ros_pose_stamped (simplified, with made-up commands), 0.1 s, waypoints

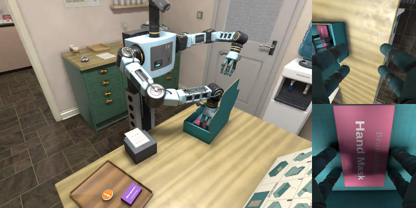R 495 -19 18, 0 0 -100, -6 100 0, 74, tips 19 -46 131, 19 45 131, -19 45 131, -19 -45 131. L 412 296 215, 0 -42 -91, 0 91 -42, 43, tips 18 30 131, 19 -30 131, -19 -30 130, -19 30 131. Base. Camera 812 -763 663, -58 60 -55, 72 70 -1
right_pose: {position: {x: 0.4946, y: -0.0187, z: 0.0183}, orientation: {x: -0.029, y: 1.000, z: 0.000, w: 0.001}}
right_gripper: {position: 0.0745}
right_thumb: {thumb_x: 0.0186, thumb_y: -0.0456, thumb_z: 0.1309}
right_index: {index_x: 0.0186, index_y: 0.0451, index_z: 0.1313}
right_middle: {middle_x: -0.0186, middle_y: 0.0453, middle_z: 0.1311}
right_ring: {ring_x: -0.0186, ring_y: -0.0452, ring_z: 0.1310}
left_pose: {position: {x: 0.4119, y: 0.2957, z: 0.2150}, orientation: {x: 0.000, y: -0.976, z: 0.218, w: 0.001}}
left_gripper: {position: 0.0433}
left_thumb: {thumb_x: 0.0184, thumb_y: 0.0298, thumb_z: 0.1311}
left_index: {index_x: 0.0186, index_y: -0.0297, index_z: 0.1306}
left_middle: {middle_x: -0.0186, middle_y: -0.0299, middle_z: 0.1305}
left_ring: {ring_x: -0.0186, ring_y: 0.0299, ring_z: 0.1308}
base: {forward: 0.0000, left: 0.0000, turn_left: 0.000}

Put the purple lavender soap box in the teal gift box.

right_pose: {position: {x: 0.4943, y: -0.0205, z: 0.0177}, orientation: {x: -0.029, y: 1.000, z: 0.000, w: 0.001}}
right_thumb: {thumb_x: 0.0186, thumb_y: -0.0466, thumb_z: 0.1309}
right_index: {index_x: 0.0186, index_y: 0.0452, index_z: 0.1313}
right_middle: {middle_x: -0.0186, middle_y: 0.0456, middle_z: 0.1311}
right_ring: {ring_x: -0.0186, ring_y: -0.0455, ring_z: 0.1310}
left_pose: {position: {x: 0.4120, y: 0.2955, z: 0.2150}, orientation: {x: 0.001, y: -0.977, z: 0.214, w: 0.003}}
left_gripper: {position: 0.0430}
left_thumb: {thumb_x: 0.0184, thumb_y: 0.0295, thumb_z: 0.1304}
left_index: {index_x: 0.0186, index_y: -0.0298, index_z: 0.1305}
left_middle: {middle_x: -0.0186, middle_y: -0.0292, middle_z: 0.1306}
left_ring: {ring_x: -0.0186, ring_y: 0.0300, ring_z: 0.1307}
base: {forward: 0.0003, left: 0.0008, turn_left: 0.001}
